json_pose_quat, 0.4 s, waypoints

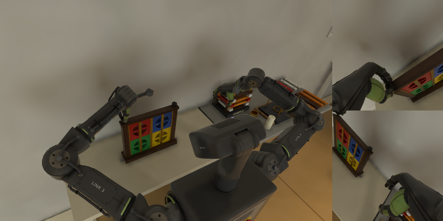R 398 -334 1061, 1 0 -100, 97 26 1, 50, tips 15 14 125, 24 79 125, 7 79 125, -10 41 66, -21 39 60. L 518 127 1054, 0 0 -100, -100 0 0, 17, tips 15 -29 124, 23 -60 125, 6 -63 125, -10 -43 56, -22 -41 51. Base. Camera -190 346 1736, 64 -40 -66, -49 -87 5
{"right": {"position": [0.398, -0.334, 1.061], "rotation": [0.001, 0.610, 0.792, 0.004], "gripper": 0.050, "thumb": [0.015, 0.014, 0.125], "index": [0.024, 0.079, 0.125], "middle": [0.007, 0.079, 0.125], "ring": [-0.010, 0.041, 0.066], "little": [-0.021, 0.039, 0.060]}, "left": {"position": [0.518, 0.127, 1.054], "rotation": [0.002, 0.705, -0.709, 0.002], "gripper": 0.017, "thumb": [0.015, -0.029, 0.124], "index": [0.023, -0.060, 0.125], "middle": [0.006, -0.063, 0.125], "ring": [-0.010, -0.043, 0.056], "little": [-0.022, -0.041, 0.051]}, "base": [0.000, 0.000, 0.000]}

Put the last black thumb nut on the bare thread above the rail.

{"right": {"position": [0.397, -0.333, 1.062], "rotation": [0.002, 0.612, 0.791, 0.006], "ring": [-0.010, 0.041, 0.064], "little": [-0.022, 0.040, 0.059]}, "left": {"position": [0.520, 0.126, 1.052], "gripper": 0.003, "thumb": [0.017, -0.043, 0.120], "index": [0.022, -0.052, 0.122], "middle": [0.006, -0.057, 0.122], "ring": [-0.010, -0.044, 0.055], "little": [-0.021, -0.041, 0.051]}}
